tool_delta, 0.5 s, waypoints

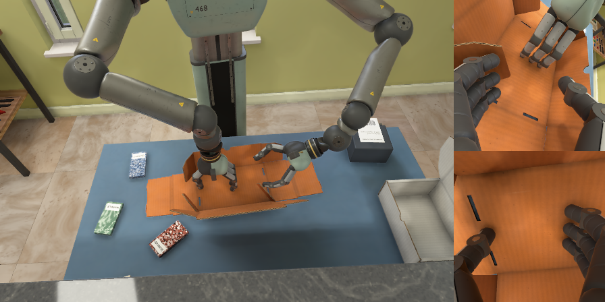R -82 838 561, 2 100 0, 100 -2 10, 83, tips 0 -52 145, 23 49 146, 0 49 147, -23 49 147. L 72 777 563, -88 47 -11, -33 -42 85, 70, tips 0 45 145, 23 -43 147, 0 -43 146, -23 -44 147. Base. Camera 858, -4 77 64, 100 6 0

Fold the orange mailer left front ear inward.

R501499512500501499485t500510501i500499500m500500501r500497501 L441484430517503524527t500514500i500485499m500487500r500488500 B500500501
